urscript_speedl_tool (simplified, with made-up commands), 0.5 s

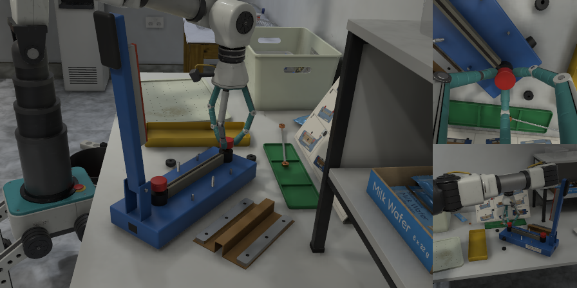R 45 481 959, 0 100 1, 29 -1 96, 27, tips 0 -19 198, 17 10 199, -17 11 199. Base. Camera 1282, 2 45 89, 100 -4 0

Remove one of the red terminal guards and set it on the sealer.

speedl(in_tool([0.002, -0.001, -0.033, 0.00, 0.00, 0.00]), a=5)
rq_move(239)
set_thumb([0.000, 0.000, 0.000])
set_index([0.000, 0.000, 0.000])
set_middle([0.000, 0.000, 0.000])
set_base([0.000, 0.000, 0.000])
